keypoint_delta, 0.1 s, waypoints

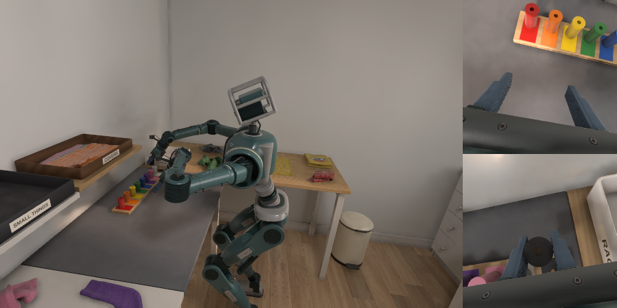R -476 655 1535, -58 81 5, 10 1 99, 31. L -307 599 1109, -57 82 8, 14 0 99, 79. Base. Camera 732, 2 35 94, 100 -6 0

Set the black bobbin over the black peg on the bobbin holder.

R538499504502501504501501495 L500500499502500502499501502 B500500500
